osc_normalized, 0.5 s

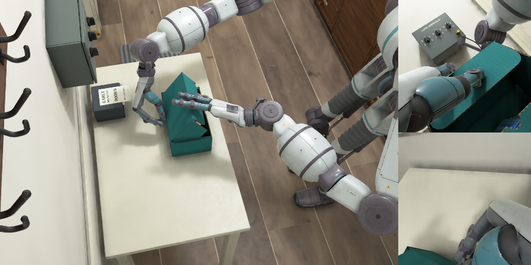R 785 114 81, -61 50 -61, 79 35 -50, 0, tips 21 52 151, 31 65 155, 6 65 154. L 651 160 124, 70 0 -71, -70 17 -69, 60, tips 90 -107 107, 47 -181 115, 8 -194 121. Base. Camera 713 953 1331, -4 -53 -85, -100 6 1

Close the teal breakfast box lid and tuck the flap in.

[0.000, 0.000, 0.000, 0.000, 0.000, 0.000, 1.00, 0.000, -0.001, -0.002, 0.000, 0.000, 0.000, 0.000, 0.000, 0.000, -0.168, -0.016, -0.133, 0.086, -0.087, 0.530, -0.02, -0.003, -0.006, -0.003, 0.000, 0.000, 0.000, 0.000, 0.000, 0.000, 0.000, 0.000, 0.000]
